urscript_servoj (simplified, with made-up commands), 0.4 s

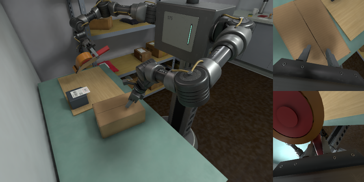R joints 101 66 -124 75 -73 67 -63, 428 -449 245, -17 82 -55, -43 -56 -71, 22. L joints 79 14 -102 112 -56 -35 126, 459 -17 119, 30 -38 -88, -79 -61 0, 51. Torso joints 830. Base. Camera 797 508 695, -47 -63 -62, -79 61 -2
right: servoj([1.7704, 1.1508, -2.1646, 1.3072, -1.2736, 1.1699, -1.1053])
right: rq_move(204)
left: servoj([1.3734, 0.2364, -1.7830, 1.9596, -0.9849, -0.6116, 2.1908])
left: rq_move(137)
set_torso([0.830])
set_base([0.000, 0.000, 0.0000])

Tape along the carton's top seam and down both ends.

right: servoj([1.2054, 1.3091, -1.4700, 1.6985, -0.5208, 1.0991, -0.1227])
right: rq_move(255)
left: servoj([1.3583, 0.2330, -1.7920, 1.9418, -0.9758, -0.6096, 2.1707])
left: rq_move(139)
set_base([0.000, 0.000, 0.0005])
